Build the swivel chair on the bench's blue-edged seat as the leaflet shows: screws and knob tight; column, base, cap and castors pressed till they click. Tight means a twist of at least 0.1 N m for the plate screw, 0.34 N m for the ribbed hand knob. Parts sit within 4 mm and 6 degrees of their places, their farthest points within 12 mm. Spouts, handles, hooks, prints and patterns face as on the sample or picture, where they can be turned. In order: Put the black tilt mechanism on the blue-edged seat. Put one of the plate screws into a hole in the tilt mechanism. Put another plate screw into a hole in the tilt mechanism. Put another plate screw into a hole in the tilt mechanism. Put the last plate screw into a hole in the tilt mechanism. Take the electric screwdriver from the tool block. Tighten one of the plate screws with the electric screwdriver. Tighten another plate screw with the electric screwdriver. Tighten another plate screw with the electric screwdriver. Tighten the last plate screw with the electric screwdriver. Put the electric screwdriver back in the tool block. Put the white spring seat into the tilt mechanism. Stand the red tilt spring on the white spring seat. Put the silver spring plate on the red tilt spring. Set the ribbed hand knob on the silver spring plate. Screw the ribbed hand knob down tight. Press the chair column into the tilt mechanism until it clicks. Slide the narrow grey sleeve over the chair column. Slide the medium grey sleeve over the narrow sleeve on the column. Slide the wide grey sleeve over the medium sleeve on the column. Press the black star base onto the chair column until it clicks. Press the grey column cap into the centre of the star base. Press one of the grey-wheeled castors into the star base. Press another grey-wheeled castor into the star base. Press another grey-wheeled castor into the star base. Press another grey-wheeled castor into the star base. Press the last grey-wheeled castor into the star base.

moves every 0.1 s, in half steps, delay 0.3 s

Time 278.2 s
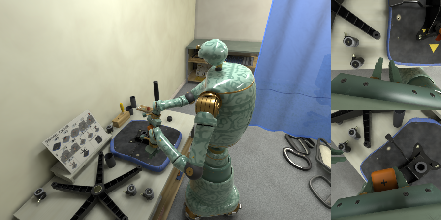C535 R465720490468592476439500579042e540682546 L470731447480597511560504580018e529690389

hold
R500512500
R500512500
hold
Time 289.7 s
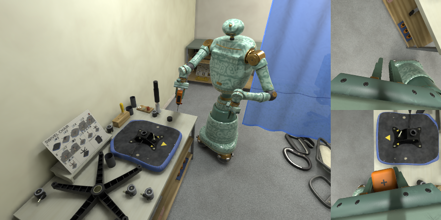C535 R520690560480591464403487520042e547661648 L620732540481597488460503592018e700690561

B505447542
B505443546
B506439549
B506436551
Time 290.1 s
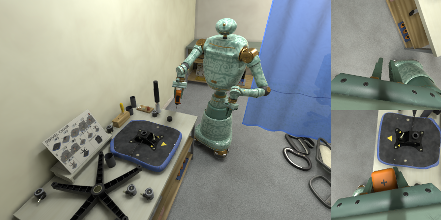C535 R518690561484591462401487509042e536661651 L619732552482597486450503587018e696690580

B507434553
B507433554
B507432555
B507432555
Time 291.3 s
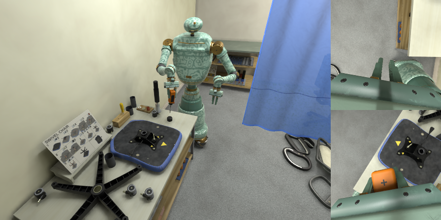C535 R506690562503591459408487464042e483661650 L601732599491597479417504555018e658690659

B504460533
B503465528
B502472522
B501478518
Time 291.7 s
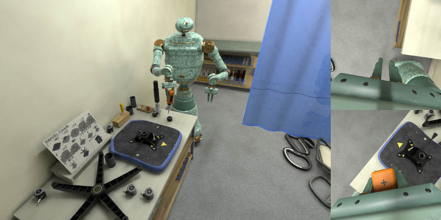C535 R504690562508591459413487453042e469661646 L594732610493597478411504545018e642690677

B501484513
B501491507
hold
hold
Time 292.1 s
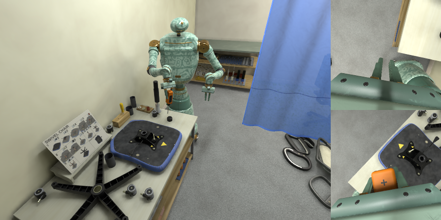C535 R502690561511591460416487448042e462661643 L589731615495597478408504539018e632690686

hold
hold
hold
hold
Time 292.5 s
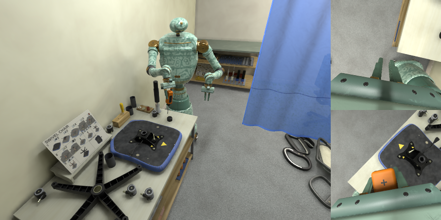C535 R502690561511591460416487447042e460661642 L588732615495597478408504538018e630690687

hold
R452506512499510498500
R400516524501520497500
R376520529500526496500
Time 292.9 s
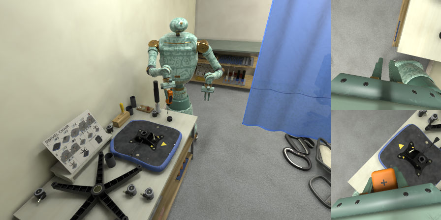C535 R502690561511591460416487447042e460661642 L588732615495597478408504539018e630690687

R377520528500526496500
R378520530501526497500
R378520530501526497500
R378520530501526497500
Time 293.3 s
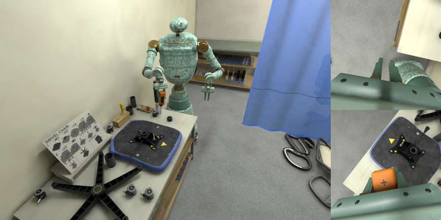C535 R482693565508591458409489460042e449667647 L588732615495597478408504539018e630690687

R380520529501526497500
R380520529501526497500
R380520529499526498500
R380520529499526498500
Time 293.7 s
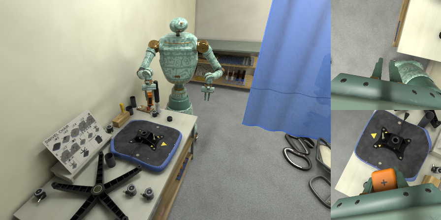C535 R457698571502591458403492478042e434673657 L588732615495597478408504539018e630690687

R380518529501524497500
R380518529501524497500
R380520529501526497500
R383520529499526498500
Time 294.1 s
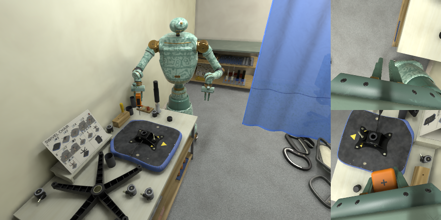C535 R431703576496591458400494496042e422674667 L588732615495597478408504539018e630690687

R383518529498526497500
R383518529500526496500
R383518529501526497500
R383518529499524498500
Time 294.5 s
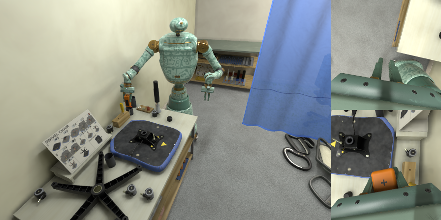C535 R406708582491591459401497515042e414672674 L588732615495597478408504539018e630690687

R391516527499522498500
R429508518500516500500
hold
R500496500
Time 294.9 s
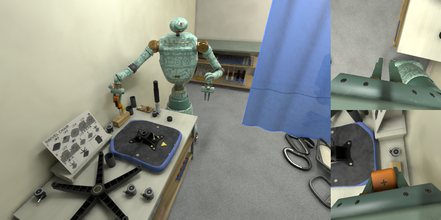C535 R380713588486591461405500532042e409669678 L588732615495597478408504539018e630690687

hold
R501500502
R501510509
R502522515497500499500
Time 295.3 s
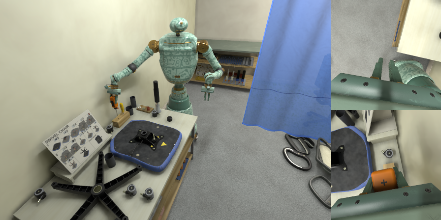C535 R374714589484591462407499537042e408668678 L588732615495597478408504539018e630690687

R500524512
R500520504498500501500
R501510502
hold
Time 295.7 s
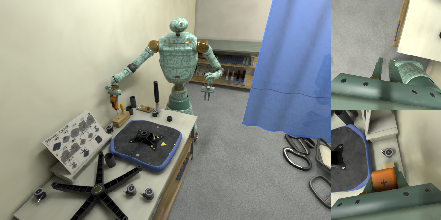C535 R374718591484591461407500537042e408669680 L588732615495597478408504539018e630690687

hold
R501496502
hold
hold
R503496501
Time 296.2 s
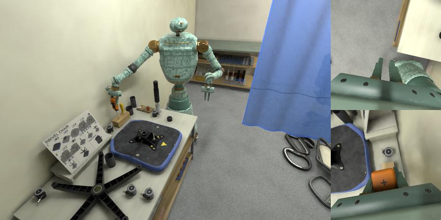C535 R374720591484591461407500537042e408670681 L588732615495597478408504539018e630690687

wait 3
R500498500
R498502501
R499506503
R499508503
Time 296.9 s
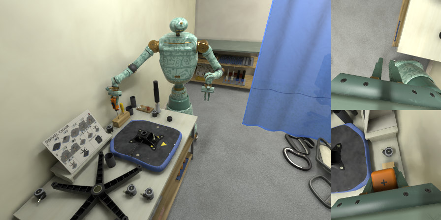C535 R374720591484591461407500537042e408670681 L588732615495597478408504539018e630690687

R501508502
R500506500
R501504502
hold
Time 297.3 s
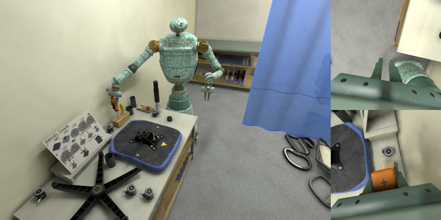C535 R374722591484591461407500537042e408670681 L588732615495597478408504539018e630690687

hold
hold
R498524501
R498550501
R501556502
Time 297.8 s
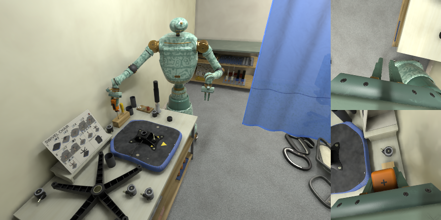C535 R374723591484591461407500537042e409671680 L588732615495597478408504539018e630690687

R503544501
R503532501
R501522502
R501510502
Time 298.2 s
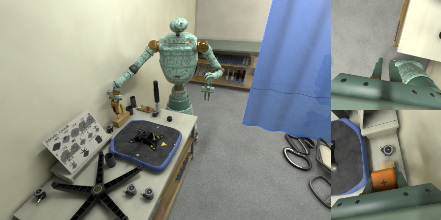C535 R374731591484590461407500537042e411672679 L588732615495597478408504539018e630690687

R501502502
hold
hold
R501498502500500500518
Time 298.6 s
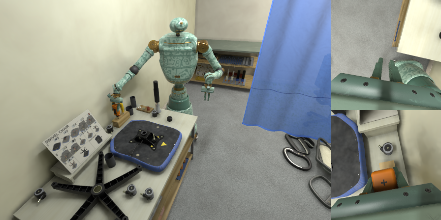C535 R374737591484590461407500537042e413673677 L588732615495597478408504539018e630690687

hold
hold
hold
R501486506
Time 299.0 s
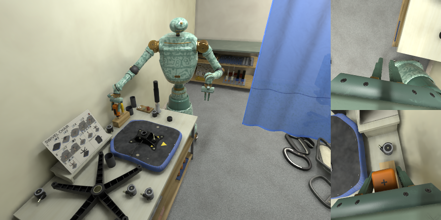C535 R374737591484590460407499537060e413673677 L588732615495597478408504539018e630690687

R506458515
R513430527502506499500
R523410540502516499500
R535424547502534499500
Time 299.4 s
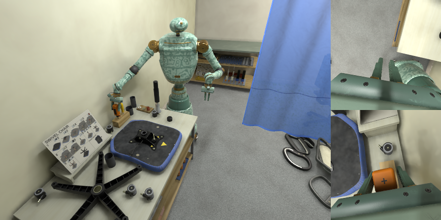C535 R374735592484590461407500537060e412673678 L588732615495597478408504539018e630690687

R545464550503556498500
R557506554504574495494
R570532563505580493500
R575548577505576488500
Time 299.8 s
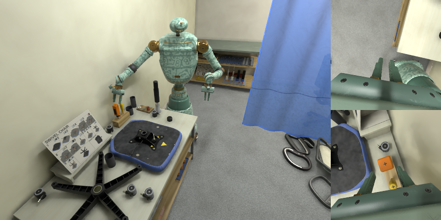C535 R380719600477591465416499554060e407673689 L588732615495597478408504539018e630690687

R577560587503570482500
R572568592503562477500
R568572597504556475500
R560574599503550473500
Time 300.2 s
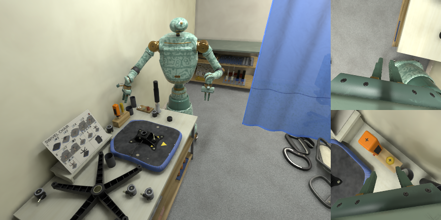C535 R394726615468593483456502590054e412682695 L588732615495597478408504539018e630690687

R555574602503546470500
R552570604503544470500e540524581
R552566604503542470500
R540550581505532476500
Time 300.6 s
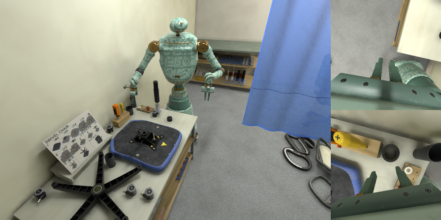C535 R407741635482598495495505600054e420690708 L588732615495597478408504539018e630690687

R519526540503516489500
R503506510
R500500500
hold
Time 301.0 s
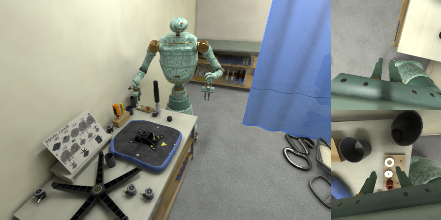C535 R416753654500600500522501598054e428694725 L588731615495597478408504539018e630690687

hold
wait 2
R500500500
hold
hold
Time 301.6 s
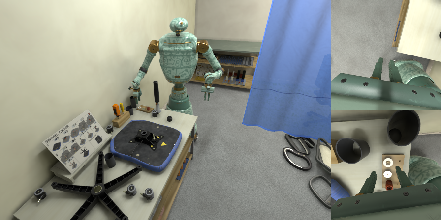C535 R416753654499600500522500597054e428694726 L588732615495597478408504539018e630690687

R501538509
R502576515
R503582512
R500564504
R501548502
R501534502
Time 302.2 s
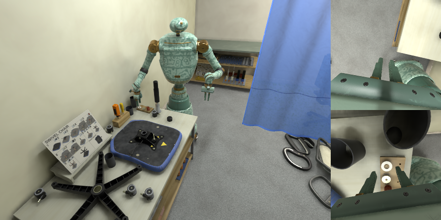C535 R417764656500600500523500597054e430695726 L588732615495597478408504539018e630690687

R498516501
hold
hold
R500498500500500500497
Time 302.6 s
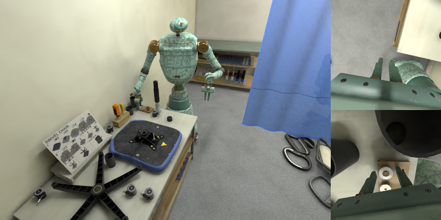C535 R417773657500600500522500597054e432697724 L588732615495597478408504539018e630690687

hold
R500500500500500500497
hold
R500498500500500500497
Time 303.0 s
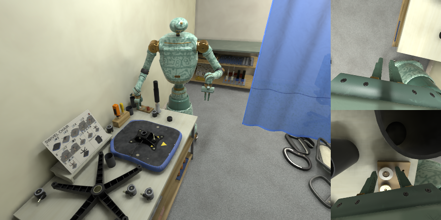C535 R417773657500600500522500597051e432697724 L588732615495597478408504539018e630690687

hold
R500500500500500500497
hold
R500500500500500500497
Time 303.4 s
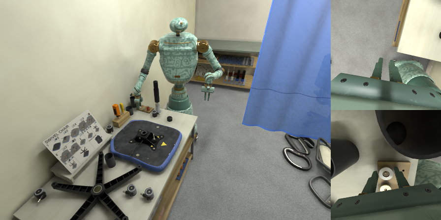C535 R417773656500600500522500597045e432697724 L588732615495597478408504539018e630690687

hold
R500498500500500500497
hold
R501500502500500500497
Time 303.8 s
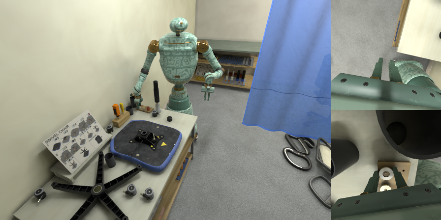C535 R417773656500600500522500597039e432697724 L588732615495597478408504539018e630690687

R501500502
R500496500
R500484500
R500466500
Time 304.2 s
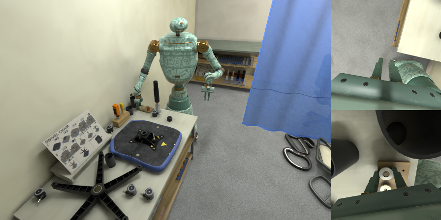C535 R417773657500600500522500597037e432697724 L588732615495597478408504539018e630690687

R500446500
R500436500
R501454502
hold
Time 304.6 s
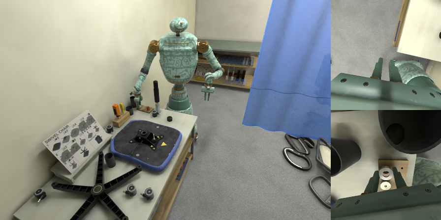C535 R417768656500600500522500597037e432696725 L588732615495597478408504539018e630690687

hold
hold
R520486456499472498500
R539472412500444496500
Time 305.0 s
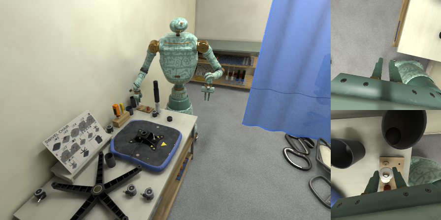C535 R417761657500600500522500597037e430695727 L588732615495597478408504539018e630690687

R548464393500432496500
R549464395500434496500
R551460398498434497500
R552456400498432497500
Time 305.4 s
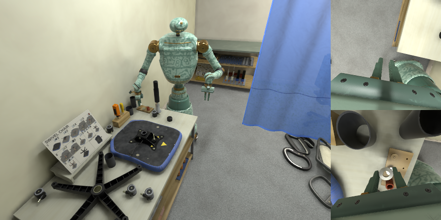C535 R422757645501600500496500600037e429696719 L588732615495597478408504538018e630690687

R553452404498432497500
R554448406498434497500
R556444409498434497500
R558442413498432497500
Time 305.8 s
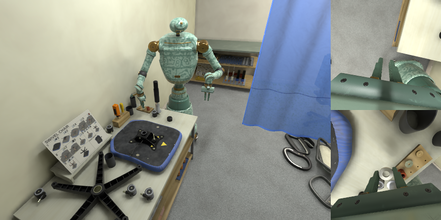C535 R433749623504600501449501586037e429694697 L588732615495597478408504539018e630690687

R559438415498432497500
R559434419496434498500
R562428424496432498500
R562424429496432498500
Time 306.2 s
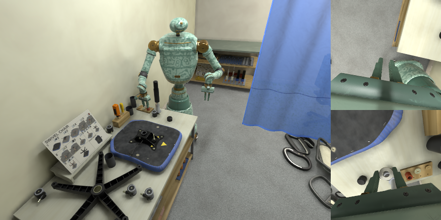C535 R445737604506600502414504550037e434689677 L588732615495597478408504538018e630690687

R561422434497432499500
R564418439497432499500
R565414445496432500500
R566412450496434500500
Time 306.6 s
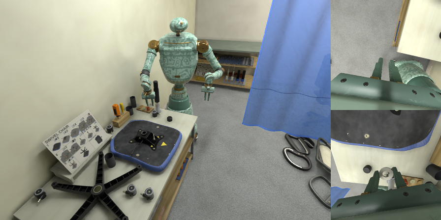C535 R459722588506600503400506502037e442678658 L588732615495597478408504538018e630690687

R564408455496432500500
R564406463496432500500
R565404469495432503500
R565402473495432503500
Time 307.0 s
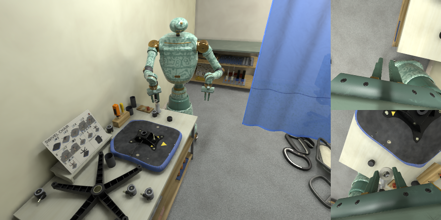C535 R473703576504600504412505453037e452664644 L588732615495597478408504538018e630690687

R566400478494432501500
R560406483494436501500
R537440492497460502500
R513478499498486501500
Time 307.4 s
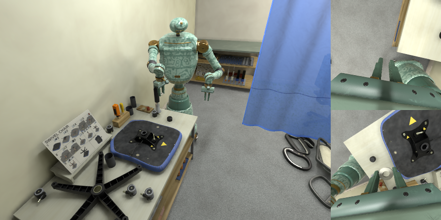C535 R487683569501600502446502416037e464647636 L588732615495597478408504538018e630690687

hold
hold
R498500501500500500500
hold
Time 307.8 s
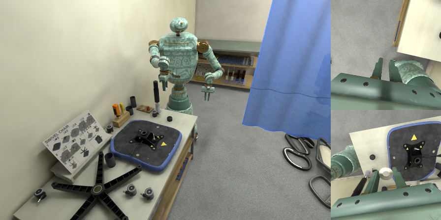C535 R493673568500600500468500405037e471635635 L588732615495597478408504539018e630690687

B500501499
B500504498
B499508495
B499512492
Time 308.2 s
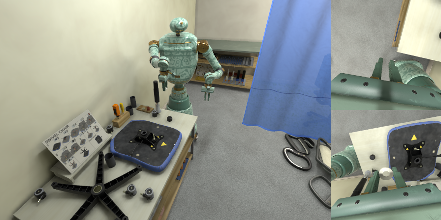C535 R493673568500600500468500405037e471636635 L588732615495597478408504539018e630690687

R503498501 B499517490
B499521488
B499525485
B499528482
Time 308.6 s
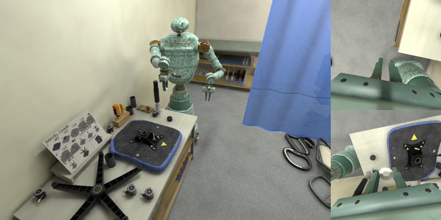C535 R494673568500600500466500406037e473636635 L590732614494597478408504540018e633690685

B498532480
B498536479
B498539477
B498542474
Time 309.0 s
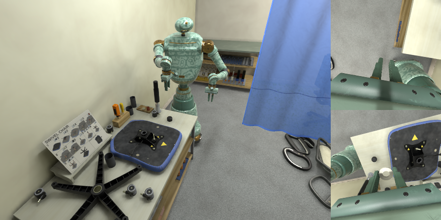C535 R498673569500600500462500408037e480636636 L597732610493597478410504544018e641690680

B498545472
B498547471
B498549470
B498551469
